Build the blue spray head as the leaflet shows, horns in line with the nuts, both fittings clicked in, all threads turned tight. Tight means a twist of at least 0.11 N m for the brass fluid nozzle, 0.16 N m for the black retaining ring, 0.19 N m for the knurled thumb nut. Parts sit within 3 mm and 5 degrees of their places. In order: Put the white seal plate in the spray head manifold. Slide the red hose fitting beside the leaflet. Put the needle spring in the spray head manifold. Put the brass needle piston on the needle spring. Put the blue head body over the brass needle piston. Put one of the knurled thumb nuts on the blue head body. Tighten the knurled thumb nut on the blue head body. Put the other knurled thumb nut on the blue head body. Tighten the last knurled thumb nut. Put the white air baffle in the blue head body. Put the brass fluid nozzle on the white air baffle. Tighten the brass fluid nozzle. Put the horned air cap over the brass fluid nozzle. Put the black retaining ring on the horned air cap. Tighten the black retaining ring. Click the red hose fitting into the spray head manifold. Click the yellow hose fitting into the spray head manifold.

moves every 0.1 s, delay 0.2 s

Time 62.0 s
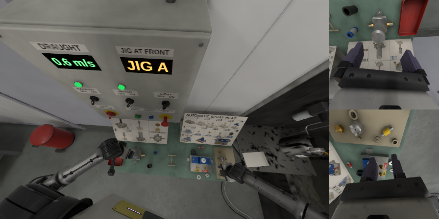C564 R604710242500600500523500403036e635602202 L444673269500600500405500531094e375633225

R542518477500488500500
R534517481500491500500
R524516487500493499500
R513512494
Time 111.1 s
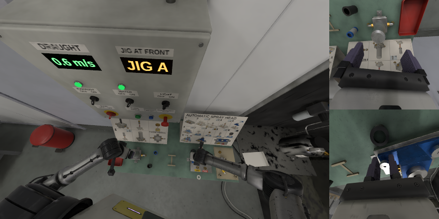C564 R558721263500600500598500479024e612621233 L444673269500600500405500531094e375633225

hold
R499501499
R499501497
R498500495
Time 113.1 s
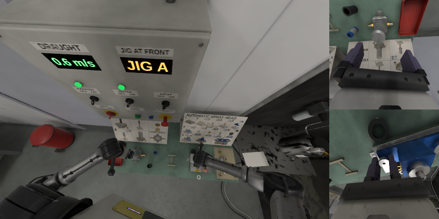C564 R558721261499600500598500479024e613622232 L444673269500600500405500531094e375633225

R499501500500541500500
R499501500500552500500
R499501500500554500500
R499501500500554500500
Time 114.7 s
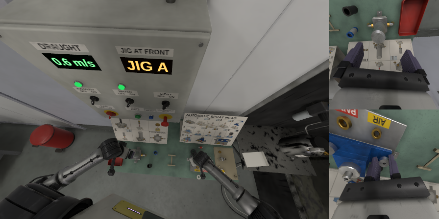C564 R554724254500600500405501470024e599643195 L440676263500600500405500532094e371636220

R499501501500554500500
R499501501500554500500
R499500501501554501500
R500500501501554500500e474511484
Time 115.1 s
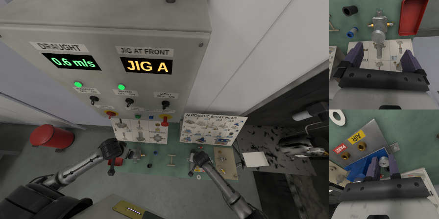C564 R558722261501600500411501545024e595646195 L444673269500600500405500531094e375633225

R500500501500554500500
R500500501500554501500
R500500501500550500500
R500500501500532500500
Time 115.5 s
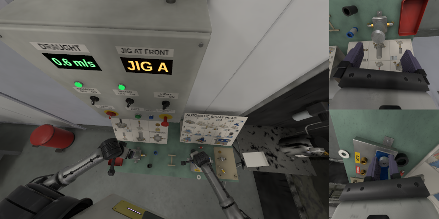C564 R554724254500600500469500595024e580654180 L440676263500600500405500532094e371636220

R500500501500512500510
R500500501500502500504
hold
hold
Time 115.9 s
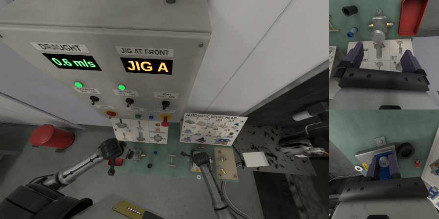C564 R554724254500600500517500599024e570657177 L440676263500600500405500532094e371636220

R500501500500496500500e506499501
R500500499500478500500e519496505
R500500500500458500500
R501499501500448500500
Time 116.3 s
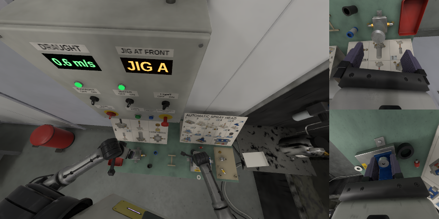C564 R554724254500600500515500599028e571657177 L440676263500600500405500532094e371636220

R500500500500446500500
R500500499500446500500e530486517
R500500500500445501500
R501500501500446500500
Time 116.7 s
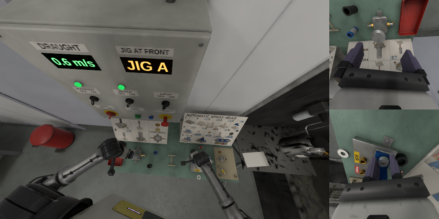C564 R558721261501600500449500586028e587650189 L444673270500600500405500531094e375633225

R500500500500446500500
R499500499500446500500
R500500500500446500500
R501500500500446500500
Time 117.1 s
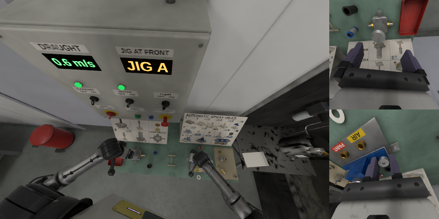C564 R554724254501600501403501525028e593647189 L440676263500600500405500532094e371636220

R500499500499446500500e517486522
R500499500499446500500
R500499501500446500500
R500500500500446500500
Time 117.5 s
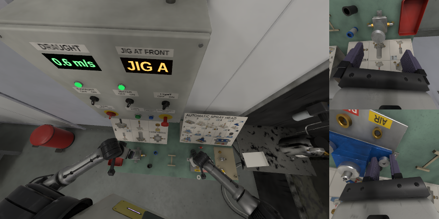C564 R554724254500600501414501449028e601642197 L440676263500600500405500532094e371636220

R500500500500446500500
R500500500500446500500
R500500500500446500500
R500500500500446500500
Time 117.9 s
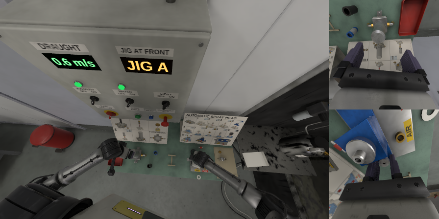C564 R558721261500600501476501403028e610634213 L444673269500600500405500531094e375633225

R500500500500445500500e505485525
R499499500499445500500
R500499501500450500500
R500500500500468500500
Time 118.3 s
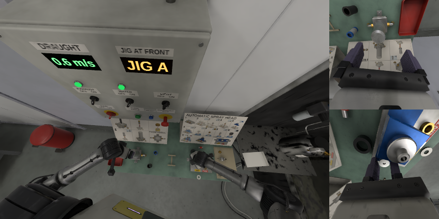C564 R558722261500600501552501415028e612628222 L444673269500600500405500531094e375633225

hold
hold
R500500501500500500500
hold
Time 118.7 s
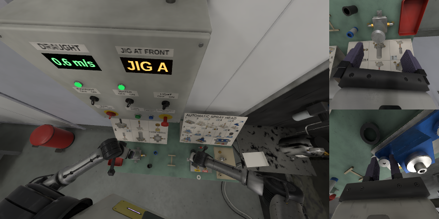C564 R558722261500600500586500449028e613624228 L444673269500600500405500531094e375633225

hold
hold
R500500500500500500484
hold
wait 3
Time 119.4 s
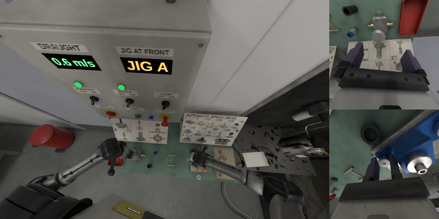C564 R558722261500600500586500449028e613624228 L444673269500600500405500531094e375633225

hold
R500500500500504500500
R500500500500522500500
R500500500500543500500
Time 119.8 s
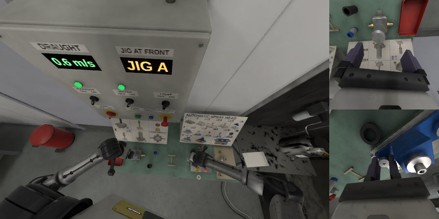C564 R558722261500600500586500449024e613624228 L444673269500600500405500531094e375633225

R500500500500553500500
R500500501500555501500
R499500501500555500500
R499500501500555500500
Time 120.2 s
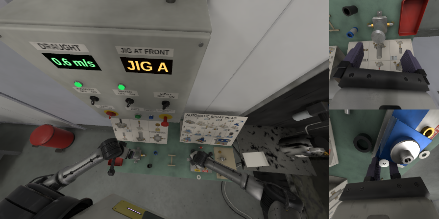C564 R558722261500600500542500409024e612628222 L444673269500600500405500531094e375633225

R499500501500555500500
R499500501500555501500e492511482
R499500501500555501500
R499500501500555500500
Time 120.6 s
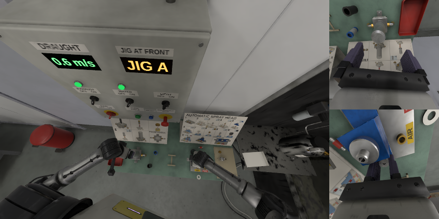C564 R558722261500600500464500407024e609634212 L444673269500600500405500531094e375633225

R500500501500555500500
R500500501500555500500
R500500501500555500500
R500499501500555500500
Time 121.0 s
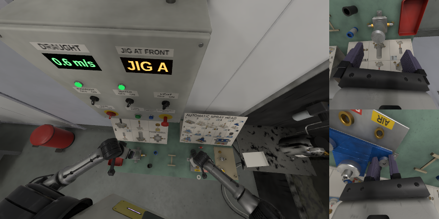C564 R554724254500600500408500462024e600642197 L440676263500600500405500532094e371636220

R500499501500555500500e483512483
R500499501500555500500
R500499501500554500500
R500499501501555500500
